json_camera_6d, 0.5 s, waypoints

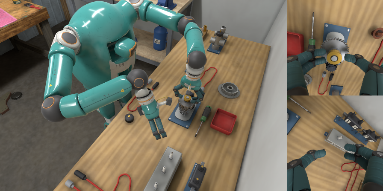R 68 139 748, 38 82 43, 3 45 -89, 42, tips 0 -30 129, 12 29 131, -12 29 131. L 207 19 928, 0 68 74, -93 -28 25, 42, tips 0 30 130, 12 -29 131, -12 -30 131. Base. Camera 818, 0 -67 -74
{"right": {"position": [0.068, 0.139, 0.748], "rotation": [0.925, -0.350, -0.144, 0.032, 0.451, -0.892], "gripper": 0.042, "thumb": [0.000, -0.030, 0.129], "index": [0.012, 0.029, 0.131], "middle": [-0.012, 0.029, 0.131]}, "left": {"position": [0.207, 0.019, 0.928], "rotation": [-0.380, 0.681, -0.627, -0.925, -0.282, 0.254], "gripper": 0.042, "thumb": [0.000, 0.030, 0.130], "index": [0.012, -0.029, 0.131], "middle": [-0.012, -0.030, 0.131]}, "base": [0.000, 0.000, 0.000]}

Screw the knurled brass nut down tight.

{"right": {"position": [0.068, 0.139, 0.748], "rotation": [0.925, -0.351, -0.144, 0.032, 0.451, -0.892], "gripper": 0.042, "thumb": [0.000, -0.030, 0.129], "index": [0.012, 0.029, 0.131], "middle": [-0.012, 0.029, 0.131]}, "left": {"position": [0.208, -0.001, 0.909], "rotation": [-0.380, 0.678, -0.630, -0.925, -0.275, 0.262], "gripper": 0.042, "thumb": [0.000, 0.031, 0.130], "index": [0.012, -0.029, 0.131], "middle": [-0.012, -0.030, 0.130]}, "base": [0.000, 0.000, 0.000]}
